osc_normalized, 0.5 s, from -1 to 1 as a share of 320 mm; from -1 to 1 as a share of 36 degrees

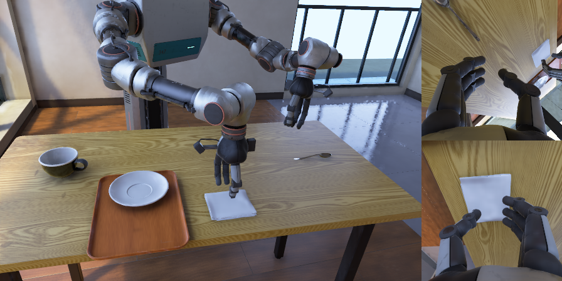R 711 -348 807, 3 -2 -100, -82 58 -3, 39, tips 0 -29 145, 23 28 147, 0 28 146, -23 28 147. L 690 -9 878, 7 -40 -91, 16 -90 40, 23, tips 0 21 145, 23 -20 147, 0 -20 146, -23 -20 146. Base. Camera 1101 -874 1286, -58 66 -47, 74 68 4

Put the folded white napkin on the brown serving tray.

[-0.060, 0.043, -0.122, -0.003, -0.002, 0.001, 0.37, 0.000, 0.000, 0.000, 0.000, 0.000, 0.000, 0.000, 0.000, 0.000, 0.000, 0.000, 0.000, 0.000, 0.000, 0.000, 0.000, 0.000, 0.000, 0.63, 0.000, 0.000, 0.000, 0.000, 0.000, 0.000, 0.000, 0.000, 0.000, 0.000, 0.000, 0.000, 0.000, 0.000, 0.000]
